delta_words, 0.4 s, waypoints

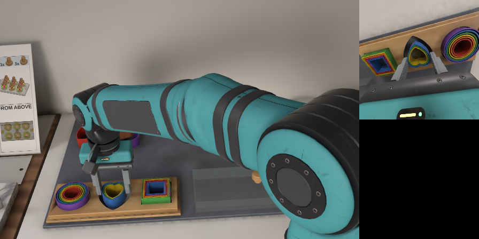R -194 688 731, 0 100 -1, -100 0 -2, 55. Camera 734, -3 57 82, 100 6 0

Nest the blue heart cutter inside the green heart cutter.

R right 1 down 2 near 1 close 9
